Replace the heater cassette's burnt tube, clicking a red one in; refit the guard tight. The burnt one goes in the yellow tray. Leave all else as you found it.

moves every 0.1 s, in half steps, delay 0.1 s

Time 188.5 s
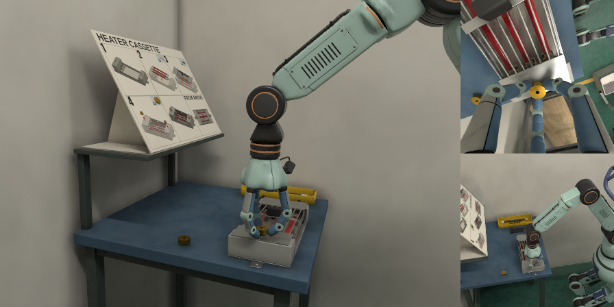C511 R516572415500600500517500402022t500482645i517509645m483510646e585460397

R500498500500620500500
R500500500500620500500t500508496
R500498500500622500500
R500498500500620500500
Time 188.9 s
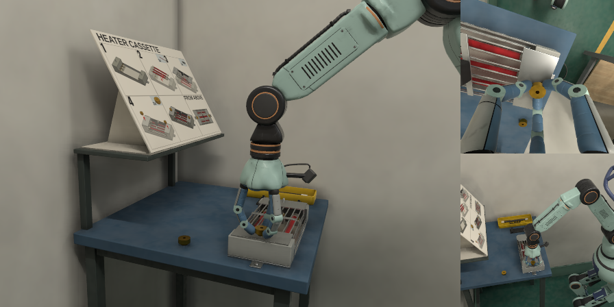C511 R516572415500600500434500425022t500482645i517509645m483510646e585460397

R500498500500620500500
R500498500500620500500
R499498502500620500500
R499498502500618500500
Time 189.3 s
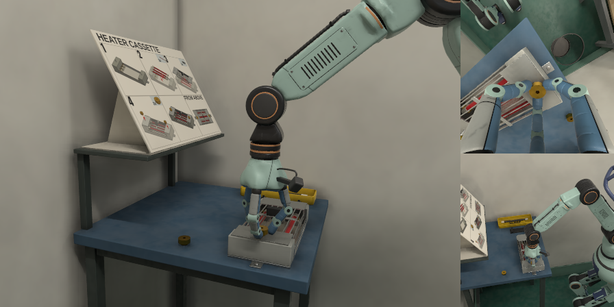C511 R516572415501600500400501505022t500482645i517509645m484510646e585460398

R500498500502620501500
R500498500502620501500
R500498500500622500500
R499498502500622500500
